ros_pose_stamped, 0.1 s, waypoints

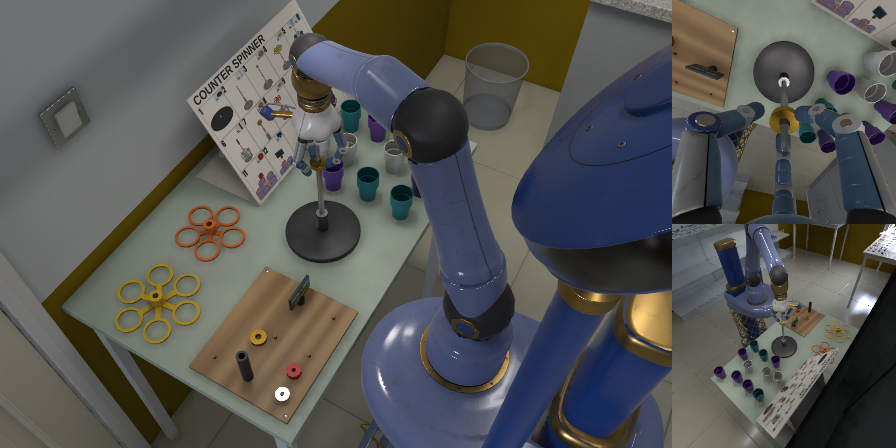R 463 -163 241, 1 0 -100, -12 -99 0, 35, tips 0 -33 146, 19 11 146, -19 10 146. Base. Camera -27 550 1156, 33 -51 -79, -86 -51 -2
pose: {position: {x: 0.4631, y: -0.1628, z: 0.2410}, orientation: {x: 0.998, y: -0.059, z: 0.003, w: 0.001}}
gripper: {position: 0.0349}
thumb: {thumb_x: 0.0000, thumb_y: -0.0326, thumb_z: 0.1458}
index: {index_x: 0.0193, index_y: 0.0109, index_z: 0.1462}
middle: {middle_x: -0.0192, middle_y: 0.0098, middle_z: 0.1457}
base: {forward: 0.0000, left: 0.0000, turn_left: 0.000}

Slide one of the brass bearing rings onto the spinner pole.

pose: {position: {x: 0.4631, y: -0.1623, z: 0.2373}, orientation: {x: 0.997, y: -0.059, z: 0.000, w: 0.051}}
gripper: {position: 0.0196}
thumb: {thumb_x: 0.0000, thumb_y: -0.0330, thumb_z: 0.1459}
index: {index_x: 0.0129, index_y: 0.0096, index_z: 0.1440}
middle: {middle_x: -0.0114, middle_y: 0.0071, middle_z: 0.1430}
base: {forward: 0.0002, left: 0.0000, turn_left: 0.000}
